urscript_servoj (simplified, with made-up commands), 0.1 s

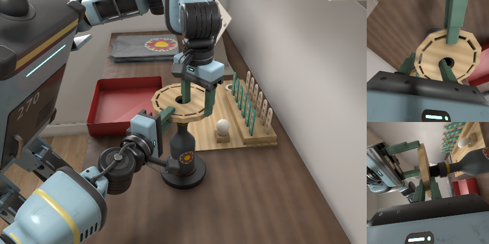R joints 93 53 -81 121 -2 7 -17, 477 -29 260, 28 96 0, 0 0 -100, 14. L joints 133 9 -93 75 105 -93 -56, 537 7 272, 0 0 -100, -85 52 0, 60. Torso joints 398. Base. Camera 633 -608 695, -16 78 -61, 98 20 -1
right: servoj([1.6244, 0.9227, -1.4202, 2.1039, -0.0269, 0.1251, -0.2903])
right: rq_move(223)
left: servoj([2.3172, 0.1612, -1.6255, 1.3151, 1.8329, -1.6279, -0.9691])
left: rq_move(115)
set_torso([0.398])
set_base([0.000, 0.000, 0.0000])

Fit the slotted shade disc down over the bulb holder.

right: servoj([1.6233, 0.9229, -1.4191, 2.1046, -0.0277, 0.1247, -0.2916])
right: rq_move(255)
left: servoj([2.3173, 0.1631, -1.6250, 1.3206, 1.8331, -1.6274, -0.9656])
left: rq_move(87)
